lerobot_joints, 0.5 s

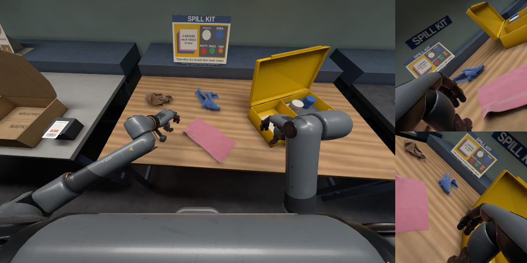R joints -8 12 4 143 18 -98 1, 425 -292 203, -1 0 -100, 99 12 -1, 52, tips 17 12 124, 27 81 125, 6 81 125, -13 40 67. L joints 9 52 -40 125 16 -44 39, 528 121 135, 24 -16 -96, -86 43 -29, 31, tips 17 -23 123, 26 -71 124, 6 -71 124, -13 -40 65. Torso joints 716. Base. Head 0 55. Camera 122 0 660, 57 0 -82, 0 -100 0
{"right_j1.pos": -8.0, "right_j2.pos": 12.4, "right_j3.pos": 4.4, "right_j4.pos": 143.4, "right_j5.pos": 17.5, "right_j6.pos": -98.4, "right_j7.pos": 1.1, "right_grip.pos": 54, "right_thumb_x.pos": 17.0, "right_thumb_y.pos": 12.2, "right_thumb_z.pos": 123.6, "right_index_x.pos": 26.7, "right_index_y.pos": 81.0, "right_index_z.pos": 124.6, "right_middle_x.pos": 5.6, "right_middle_y.pos": 80.9, "right_middle_z.pos": 124.7, "right_ring_x.pos": -13.1, "right_ring_y.pos": 40.3, "right_ring_z.pos": 66.6, "left_j1.pos": 9.1, "left_j2.pos": 52.2, "left_j3.pos": -39.6, "left_j4.pos": 124.5, "left_j5.pos": 15.8, "left_j6.pos": -44.2, "left_j7.pos": 38.7, "left_grip.pos": 32, "left_thumb_x.pos": 17.2, "left_thumb_y.pos": -23.2, "left_thumb_z.pos": 122.7, "left_index_x.pos": 25.7, "left_index_y.pos": -70.6, "left_index_z.pos": 124.1, "left_middle_x.pos": 5.6, "left_middle_y.pos": -70.8, "left_middle_z.pos": 123.6, "left_ring_x.pos": -13.1, "left_ring_y.pos": -40.3, "left_ring_z.pos": 65.4, "t1.pos": 715.9, "forward.pos": 0.0, "left.pos": 0.0, "turn_left.pos": 0.0, "pan.pos": 0.1, "tilt.pos": 55.1}

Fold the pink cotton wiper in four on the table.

{"right_j1.pos": -8.0, "right_j2.pos": 12.4, "right_j3.pos": 4.4, "right_j4.pos": 143.4, "right_j5.pos": 17.5, "right_j6.pos": -98.4, "right_j7.pos": 1.1, "right_grip.pos": 54, "right_thumb_x.pos": 16.9, "right_thumb_y.pos": 12.3, "right_thumb_z.pos": 123.5, "right_index_x.pos": 26.8, "right_index_y.pos": 80.4, "right_index_z.pos": 124.9, "right_middle_x.pos": 5.6, "right_middle_y.pos": 80.5, "right_middle_z.pos": 124.6, "right_ring_x.pos": -13.2, "right_ring_y.pos": 40.6, "right_ring_z.pos": 66.5, "left_j1.pos": 6.4, "left_j2.pos": 48.5, "left_j3.pos": -43.3, "left_j4.pos": 110.9, "left_j5.pos": 12.6, "left_j6.pos": -13.7, "left_j7.pos": 28.4, "left_grip.pos": 36, "left_thumb_x.pos": 17.2, "left_thumb_y.pos": -21.2, "left_thumb_z.pos": 123.7, "left_index_x.pos": 25.7, "left_index_y.pos": -72.7, "left_index_z.pos": 125.1, "left_middle_x.pos": 5.6, "left_middle_y.pos": -72.8, "left_middle_z.pos": 124.6, "left_ring_x.pos": -13.1, "left_ring_y.pos": -40.3, "left_ring_z.pos": 66.9, "t1.pos": 715.8, "forward.pos": 0.1, "left.pos": 0.0, "turn_left.pos": 0.0, "pan.pos": 0.1, "tilt.pos": 55.1}
